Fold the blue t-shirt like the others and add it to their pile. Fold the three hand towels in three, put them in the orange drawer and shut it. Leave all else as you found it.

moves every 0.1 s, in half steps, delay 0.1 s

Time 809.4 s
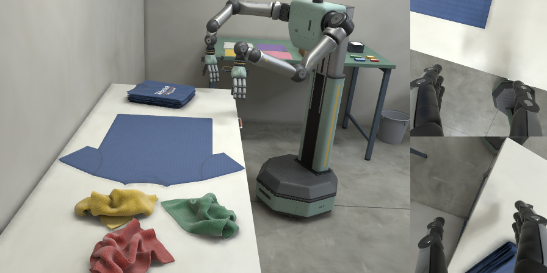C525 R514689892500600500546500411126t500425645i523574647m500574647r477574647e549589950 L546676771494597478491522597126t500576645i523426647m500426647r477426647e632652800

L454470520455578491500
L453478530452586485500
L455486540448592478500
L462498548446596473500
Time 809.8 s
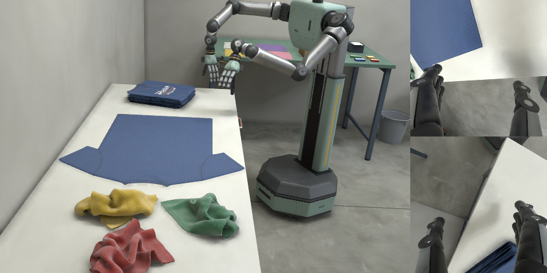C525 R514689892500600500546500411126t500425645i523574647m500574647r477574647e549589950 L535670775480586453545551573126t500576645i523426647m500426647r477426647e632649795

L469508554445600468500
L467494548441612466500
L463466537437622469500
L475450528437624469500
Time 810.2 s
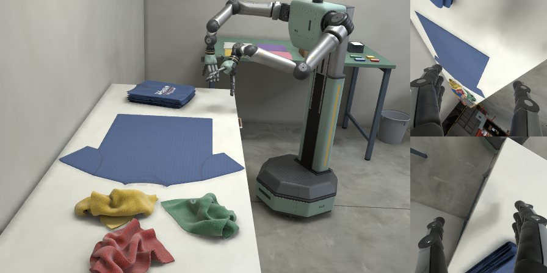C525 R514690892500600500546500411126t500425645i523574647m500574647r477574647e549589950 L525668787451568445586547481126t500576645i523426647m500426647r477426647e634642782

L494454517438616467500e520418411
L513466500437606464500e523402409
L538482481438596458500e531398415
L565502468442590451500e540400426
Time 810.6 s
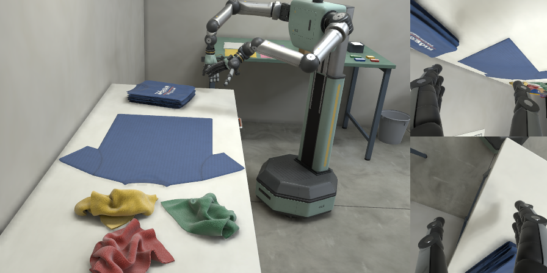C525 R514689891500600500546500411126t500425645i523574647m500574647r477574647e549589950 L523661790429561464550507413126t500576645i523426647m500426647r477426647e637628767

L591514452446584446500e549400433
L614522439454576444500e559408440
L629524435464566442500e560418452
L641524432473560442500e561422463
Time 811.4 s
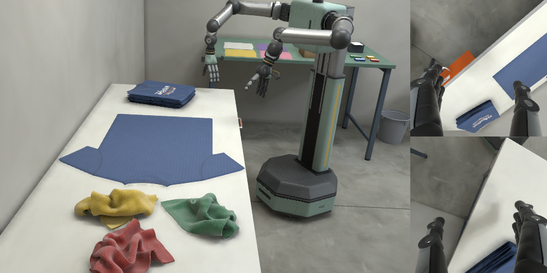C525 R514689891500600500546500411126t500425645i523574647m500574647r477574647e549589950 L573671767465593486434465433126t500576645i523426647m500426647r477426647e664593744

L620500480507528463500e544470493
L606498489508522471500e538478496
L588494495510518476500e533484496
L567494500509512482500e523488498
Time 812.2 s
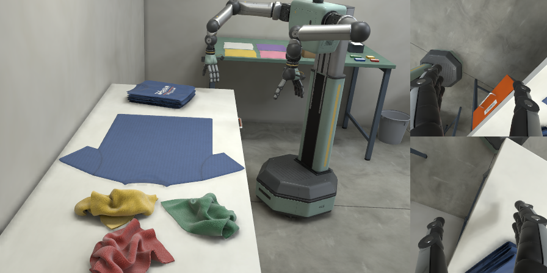C525 R514689891500600500546500411126t500425645i523574647m500574647r477574647e549589950 L612671761500600500411500455126t500576645i523426647m500426647r477426647e681584742

hold
hold
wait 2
L503498504
L503496504
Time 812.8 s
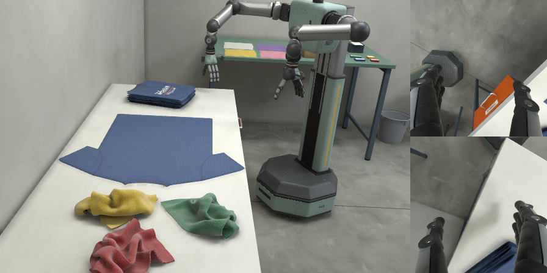C525 R514689891500600500546500411126t500425645i523574647m500574647r477574647e549589950 L612671761500600500411500455126t500576645i523426647m500426647r477426647e681584742

hold
hold
hold
R503492504500496500500t500502500i500498500m500498500r500498500
R504486504500490500500t500506500i500494500m500494500r500494500
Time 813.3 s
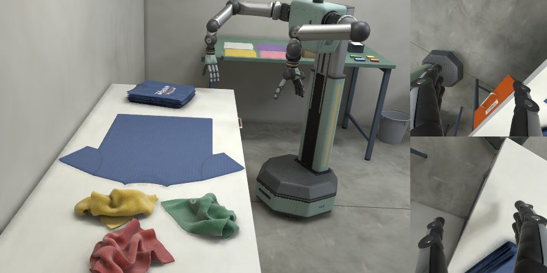C525 R514689891500600500546500411126t500425645i523574647m500574647r477574647e549589950 L612671761500600500411500455126t500576645i523426647m500426647r477426647e681584742

R505478507500484500500t500509500i500491500m500491500r500491500
R507472508500480500500t500511500i500490500m500490500r500490500
R508466511500476500500t500510499i500489499m500489499r500489499
R510464512500472500500t500508500i500489500m500489500r500489500e504472513
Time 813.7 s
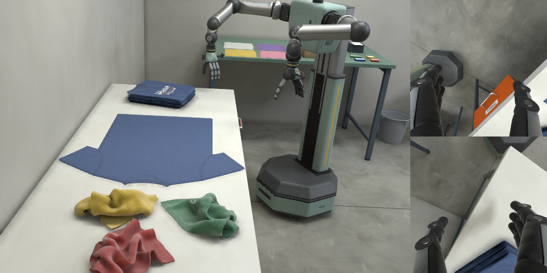C525 R515684893500600500557500418111t500435646i523563647m500563647r477563647e550586953 L612671761500600500411500455126t500576645i523426647m500426647r477426647e681584742

R511462514500468500500t500506500i500489500m500489500r500489500e505460507
R512462515500464500500t500506500i500490500m500490500r500490500e507458508
R513468513500464500500t500506500i500489500m500489500r500489500
R514476516500464500500t500507500i500489500m500489500r500489500
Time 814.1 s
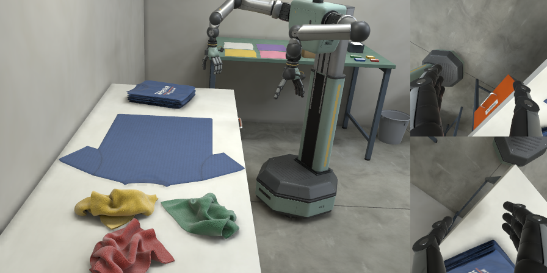C525 R517678895499600500573500432093t500441646i523552647m500552647r477552647e552579955 L612671761500600500411500455126t500576645i523426647m500426647r477426647e681584742

R516484517500464500500t500508499i500488500m500488500r500488500
R516488517500464500500t500509499i500495500m500495500r500495500
R518492518501464498500t500510500i500495500m500495500r500495500
R518492518501464498500t500510500i500497500m500497500r500497500
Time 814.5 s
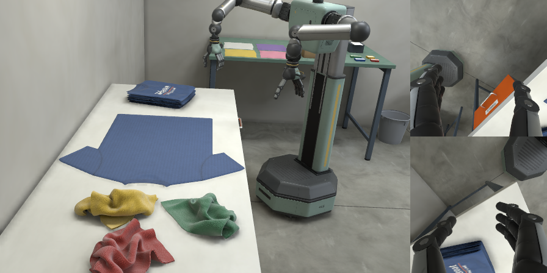C525 R520674898499600500589500454073t500449645i523539647m500539647r477539647e553576960 L612671761500600500411500455126t500576645i523426647m500426647r477426647e681584742

R518492518500466500500t500510500
R520492519500466500500t500502500i500497500m500497500r500497500
R521492520500464500500t500511499i500492499m500492499r500492499e508488515
R521494520500464500500t500502500i500499500m500499500r500499500
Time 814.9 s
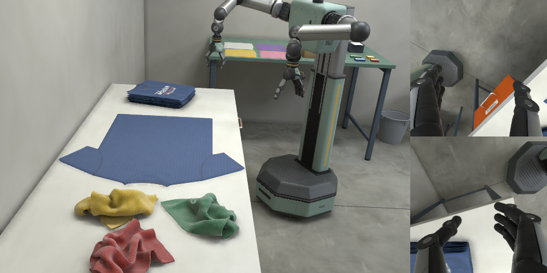C525 R524672902500600500598500480061t500459645i523537647m500537647r477537647e555575964 L612671761500600500411500455126t500576645i523426647m500426647r477426647e681584742

R521494520500464500500t500503500i500499500m500499500r500499500
R523494521500464500500i500503500m500503500r500503500
R523496521500464500500
R525496522500464500500
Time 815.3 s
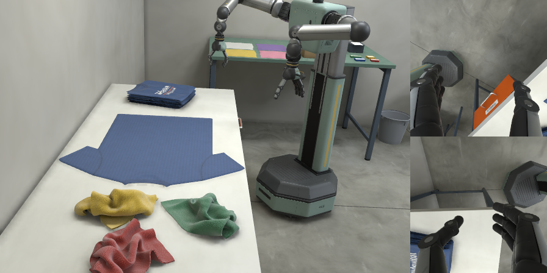C525 R528671906499600500600501507055t500462645i523534647m500534647r477534647e557574969 L612671761500600500411500455126t500576645i523426647m500426647r477426647e681584742

R525496522500466500500
R523498521500470500500
R519498516501474498500
R516498513501478498500
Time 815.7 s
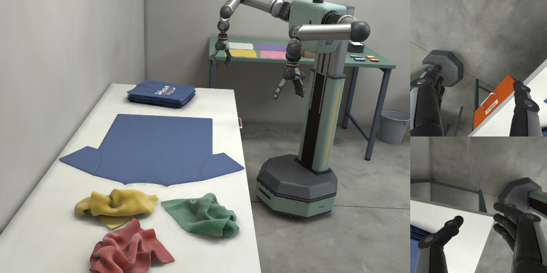C525 R533671911499600500595501532056t500462645i523536646m500536646r477536646e560574975 L612671761500600500411500455126t500576645i523426647m500426647r477426647e681584742

R512498511500484500500
R512498508500488500500
hold
hold
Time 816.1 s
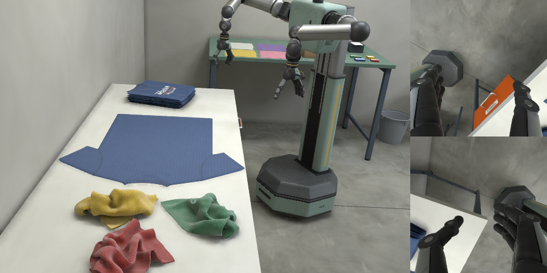C525 R536671913500600500590500544056t500462645i523536646m500536646r477536646e561574977 L612671761500600500411500455126t500576645i523426647m500426647r477426647e681584742

hold
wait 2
R504498502
hold
R504498502
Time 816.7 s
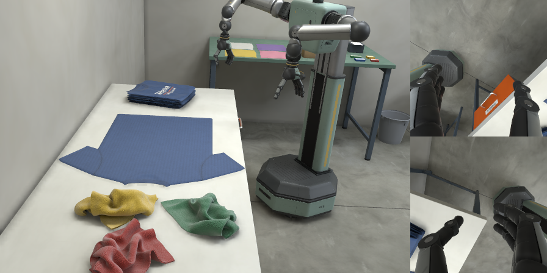C525 R536671913500600500589500545056t500462645i523536646m500536646r477536646e561574977 L612671761500600500411500455126t500576645i523426647m500426647r477426647e681584742

hold
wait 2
B502502499
B504507497
B507512495
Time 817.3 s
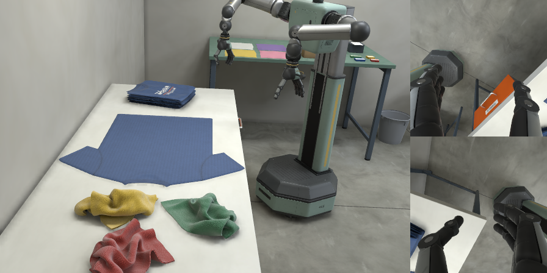C525 R536671913500600500589500545056t500462645i523536646m500536646r477536646e562574976 L612671761500600500410500455126t500576645i523426647m500426647r477426647e680584740

B511517494
B515521492
B517525490
B520530488
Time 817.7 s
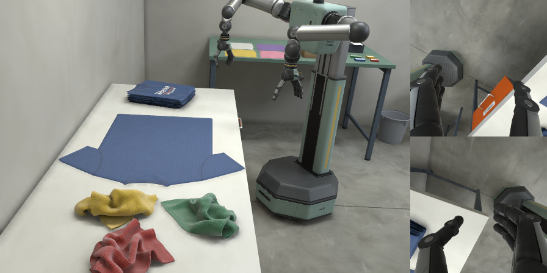C525 R536671907500600500590500543056t500462645i523536646m500536646r477536646e562574971 L609671754500600500410500457126t500576645i523426647m500426647r477426647e677584733

B523534487
B525537485
B528541484
L503500499 B530545483
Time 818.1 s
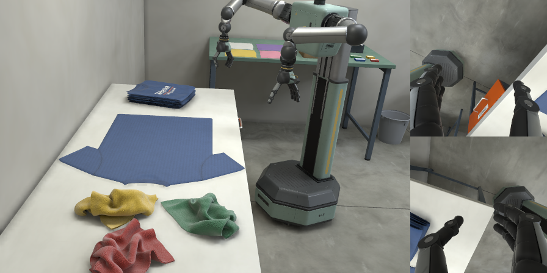C525 R535671896500600500592500539056t500462645i523536646m500536646r477536646e563574958 L601671740500600500408500461126t500576645i523426647m500426647r477426647e668584716

B533549481
B535551479
B537553479
B538556478
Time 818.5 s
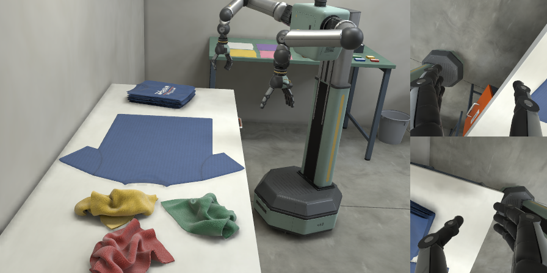C525 R532671879500600500594500534056t500462645i523536646m500536646r477536646e564574940 L589671720500600500406500466126t500576645i523426647m500426647r477426647e655584692

B540558477
B540559477
B542560476
B542560476
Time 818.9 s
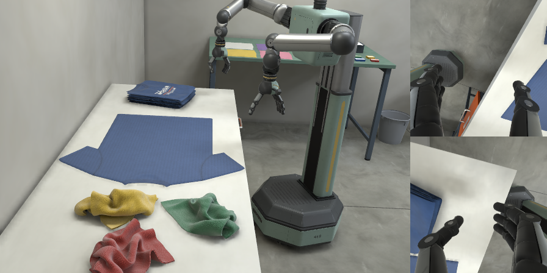C525 R527671859500600500596500528056t500462645i523536646m500536646r477536646e563574918 L574671696500600500404500472126t500576645i523426647m500426647r477426647e637584665

B542561476
B542562476
B542561476
B541560476
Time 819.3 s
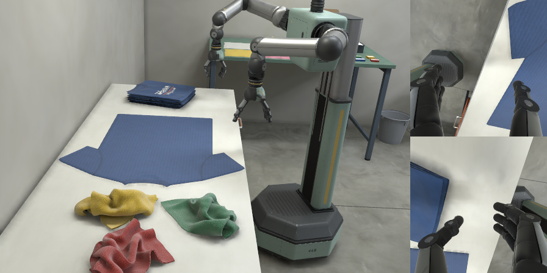C525 R519671836500600500598500520056t500462645i523536646m500536646r477536646e560574888 L552671670500600500402500480126t500576645i523426647m500426647r477426647e610584629

B541559476
B540557477
B539556478
B536554479
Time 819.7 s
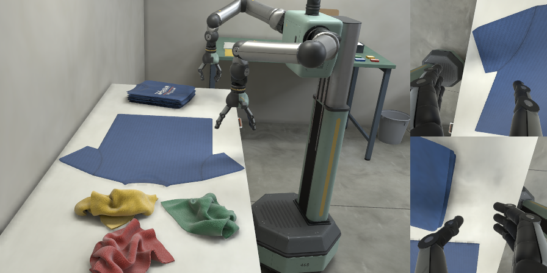C525 R512671819500600500599500514056t500462645i523536646m500536646r477536646e556574872 L535671651500600500401500487126t500576645i523426647m500426647r477426647e593584610

B534551480
B533548481
B531545482
B529543483
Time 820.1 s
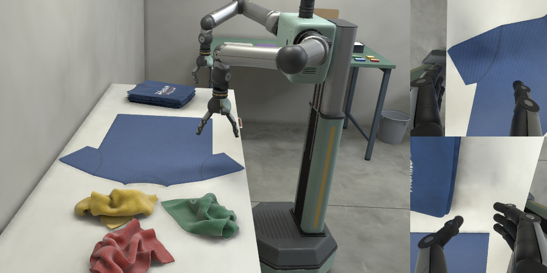C525 R504671802500600500600500507056t500462645i523536646m500536646r477536646e552574852 L517671633500600500400500493126t500576645i523426647m500426647r477426647e572584589

B526539484
B524535486
R504498504 B521531488
B518526490
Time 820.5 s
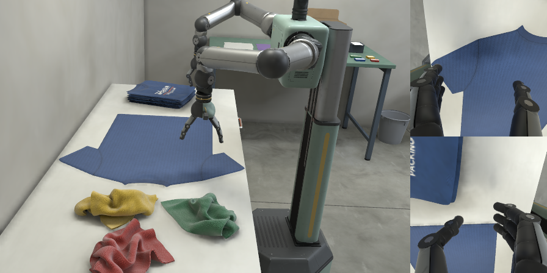C525 R497671789500600500600500502056t500462645i523536646m500536646r477536646e546574835 L500671619500600500400500498126t500576645i523426647m500426647r477426647e552584571

B514521491
B511517493
B508513495
B505508497
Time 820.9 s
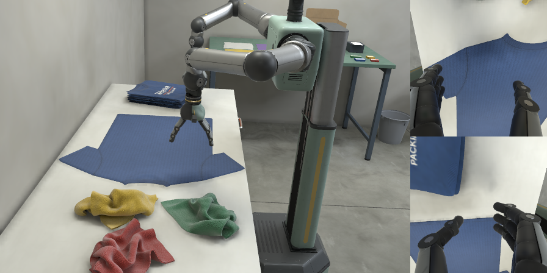C525 R493671783500600500600500500056t500462645i523536646m500536646r477536646e545574830 L493671614500600500400500500126t500576645i523426647m500426647r477426647e545584566

hold
hold
hold
R504500500500498500500t500504500i500497500m500497500r500497500 L506498504t500496500i500504500m500504500r500504500
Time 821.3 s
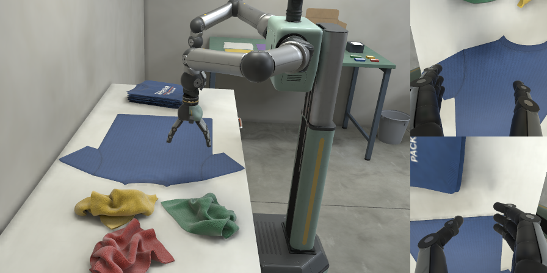C525 R493671782500600500600500499056t500462645i523536646m500536646r477536646e544574828 L491671612500600500400500501126t500576645i523426647m500426647r477426647e543584564

R506500494500496500500t500505500i500495500m500495500r500495500 L510500506500498500500t500493500i500507500m500507500r500507500e496492504
R508500488500496500500t500505500 L514500508500496500500t500490500i500510500m500510500r500510500e498488502
R512500488500494500500t500505500i500495500m500495500r500495500 L518500512500494500500t500489500i500510500m500510500r500510500e498490502
R514502486500492500500t500505500i500495500m500495500r500495500 L524500514500494500500t500490500i500511500m500510500r500510500e500488502
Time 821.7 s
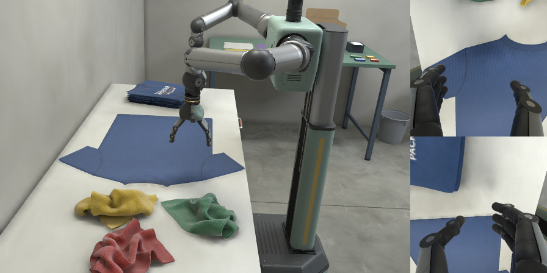C525 R493671781500600500600500501049t500465645i523532646m500532646r477532646e544574828 L493671614500600500400500499118t500569645i523433647m500433647r477433647e544583564

R516504484500490500500t500503499i500499500m500499500r500499500 L528502516500494500500t500492500i500511500m500511500r500511500e502486500
R518504482500490500500t500511497i500495499m500495499r500495499 L530502520500492500500t500494500i500511500m500511500r500511500e498484504
R520506480500488500500t500503500i500498500m500498500r500498500 L532504522500490500500t500494500i500511500m500511500r500511500e498484502
R520510478500486500500t500507499i500496500m500496500r500496500 L534506522502490500500t500494500i500511500m500511500r500511500e500492502
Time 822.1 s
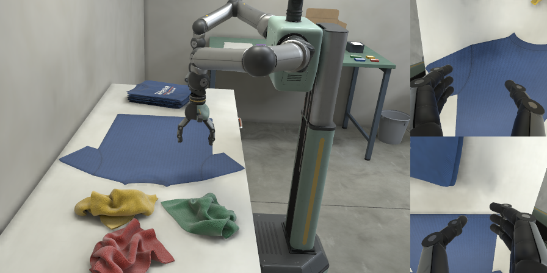C525 R496672778500600501600500508041t500470644i523529646m500529646r477529646e543574827 L498672617500600499400500494096t500559646i523446647m500446647r477446647e544580564

R518510478500486500500t500498501i500500501m500500501r500500501 L534508522502490500500t500493499i500511500m500511500r500511500e500498500
R520510478498486500500 L536512522500490500500t500492499i500511500m500511500r500511500
R520512480498486500500i500501500m500501500r500501500 L534512522500490500500t500491500i500512500m500512500r500512500
R518514482500488500500 L532512520500490500500t500490500i500512500m500512500r500512500
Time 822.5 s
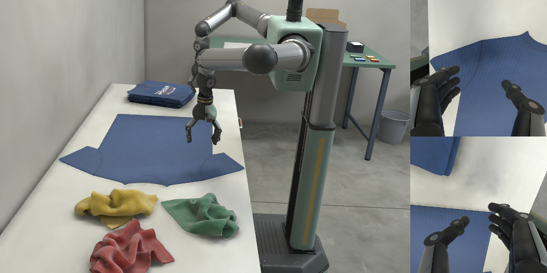C525 R500674773500600500598500519036t500473644i523527647m500527647r477527647e541575826 L506674622500600500401500486076t500552645i523459647m500458647r477458647e544579564

R516514480500488502500 L532512520500490500500t500490500i500511500m500511500r500511500
R516514480500486502500 L532514520500490500500t500490500i500505500m500505500r500505500
R518514482500486500500 L530514518500490500500t500490500i500504500m500504500r500504500
R516516482500486500500 L528514518500490500500t500489500
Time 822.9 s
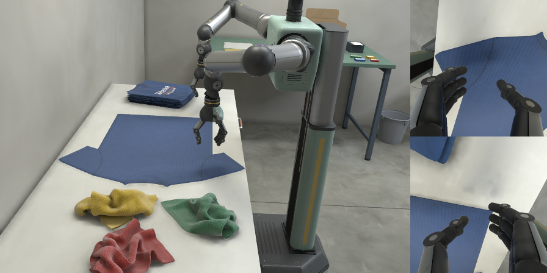C525 R504678769500600500596500528037t500472645i523527647m500527647r477527647e539576825 L512677626500600500402500479054t500542645i523471647m500471647r477471647e543581565

R514516482500486500500 L528516518500490500500t500492500i500501500m500501500r500501500
R514516484500486500500 L528518518500490500500t500493499i500505499m500505499r500505499
R514518486498486500500 L528518518500490500500t500499500i500501500m500501500r500501500
R512518486498486500500 L528518516500490500500t500497500
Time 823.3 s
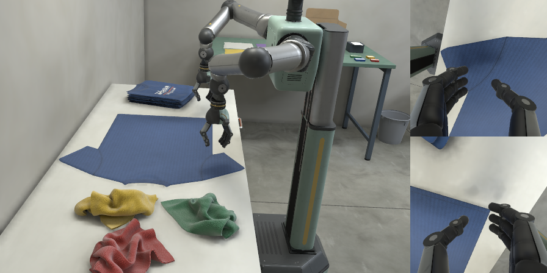C525 R506681765500600500592500539037t500472645i523527647m500527647r477527647e536577823 L518680630500600499404500471043t500533645i523473647m500472647r477472647e541582566

R512518484500486500500 L526518516502490502500t500494499i500502500m500502500r500502500
R512518484500486500500 L524518514502490502500t500497500i500499500m500499500r500499500
R510518486500486500500 L524518514500490500500
R508520488500486500500 L524520514500490500500
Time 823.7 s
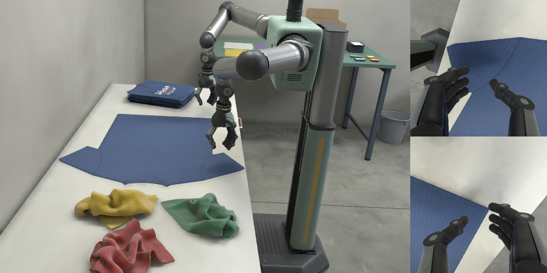C525 R509686761500600500587500549037t500472645i523527647m500527647r477527647e533580821 L524685633499600500407500463037t500529645i523474647m500474647r477474647e537586568

R508522488500486500500 L522522514500490500500e480508516
R508524488500486500500e490530496 L522524514500490500500
R508526488500488502500 L520526512500492500500
R508526490500488502500 L520528512500494500500e488530508
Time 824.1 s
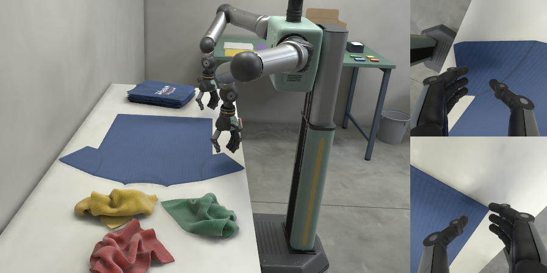C525 R510691758500600500582500557037t500472645i523527647m500527647r477527647e531583819 L528690636500600500410500457038t500529645i523473647m500473647r477473647e534587570

R506526490500488500500 L518528510500492500500
R506524492500488500500 L516526508500492500500
R506524494500490500500 L514526506500494500500
R504520496500492500500 L510522506500496500500
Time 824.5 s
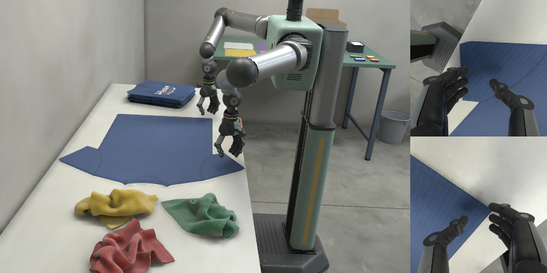C525 R511696756500600500577500564037t500472645i523527647m500527647r477527647e528587817 L532696638500600499412500452038t500529645i523473647m500473647r477473647e532593572

R504514496500492500500 L508516506500496502500
R504510496 L508512504
R504508498498496500500 L506508502502498500500
L504504502
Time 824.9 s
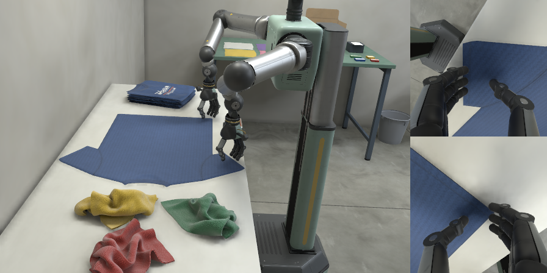C525 R511700755500600500573500568037t500472645i523527647m500527647r477527647e526589816 L533700639500600499414499449038t500529645i523473647m500473647r477473647e531596574

R502500500
hold
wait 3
L502500498
hold
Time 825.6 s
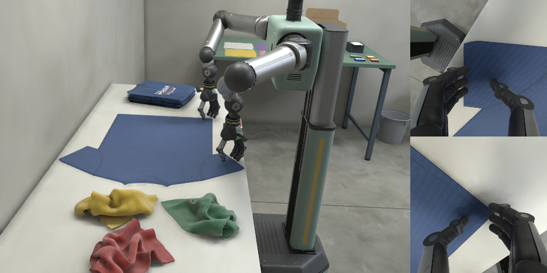C525 R512701755500600499572500569037t500472645i523527647m500527647r477527647e527590816 L534701640500600500414500449038t500529645i523473647m500473647r477473647e531597573

hold
hold
R502502500 L502502500
R502506500 L502506500
R502508500 L500508500
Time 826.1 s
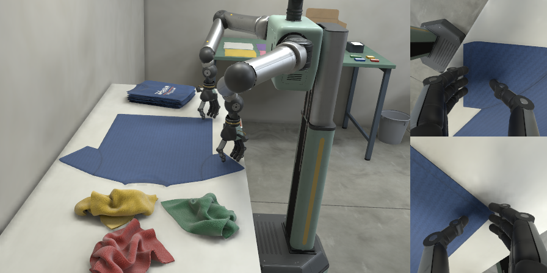C525 R512701755500600499572500569037t500472645i523527647m500527647r477527647e527590816 L534701639500600500414500449038t500529645i523473647m500473647r477473647e531597573

R500510498 L500510500
R502510498 L502510500
R502510498 L502510500
R502508498 L502508500
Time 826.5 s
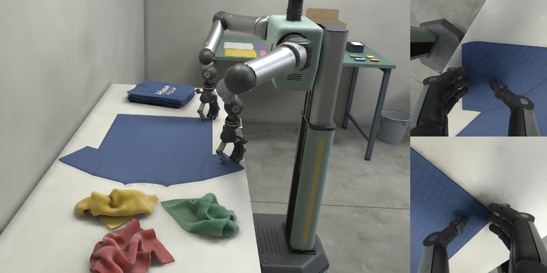C525 R511704755500600499572500569037t500472645i523527647m500527647r477527647e526592815 L533704639500600500414500449038t500529645i523473647m500473647r477473647e531599573

R502508498 L502508500
hold
Rt500498501
R504506500502500500500
